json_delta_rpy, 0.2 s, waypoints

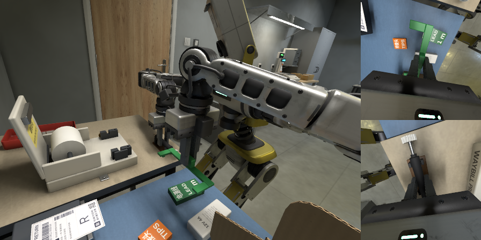R 349 -12 29, 1 0 -100, 99 17 1, 19. L 386 248 136, 0 0 -100, -98 -19 0, 13. Base. Camera 559 528 365, -42 -82 -38, -90 42 8

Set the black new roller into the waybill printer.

{"right": {"position": {"x": 0.1, "y": 0.0, "z": 21.0}, "rotation": {"roll": 0.0, "pitch": 0.5, "yaw": 0.5}, "grip": 0.00}, "left": {"position": {"x": 0.0, "y": 0.0, "z": 0.1}, "grip": 0.00}}
